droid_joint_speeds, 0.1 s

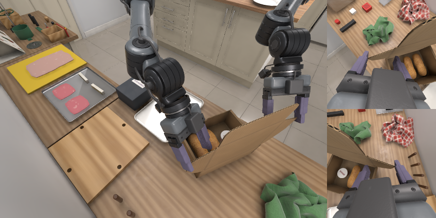R joints 13 2 -19 78 -36 -45 -5, 551 0 1062, 44 49 -75, 84 -53 14, 73. L joints -23 10 -24 113 44 -47 -10, 393 238 1062, 62 21 -75, 17 -98 -14, 73. Torso joints 741. Base. Camera 715 -48 1446, -60 -13 -79, -20 98 -1

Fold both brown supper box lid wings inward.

[-0.22, 0.04, 0.01, 0.27, 0.10, -0.08, 0.09, 0.23, -0.04, -0.13, -0.15, 0.02, 0.37, 0.07, -0.18, 0.23, 0.000, 0.000, 0.000, 0.00]
